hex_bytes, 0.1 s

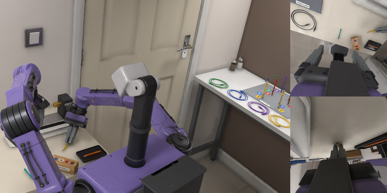R -196 1117 1513, -19 74 -64, 96 0 -28, 7. L -320 894 1274, 0 100 0, 71 0 71, 94. Camera 1135, 6 49 87, 99 -13 0

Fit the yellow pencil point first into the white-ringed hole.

7FF7FF8018008007FFFFC8007FF8008008007FF000
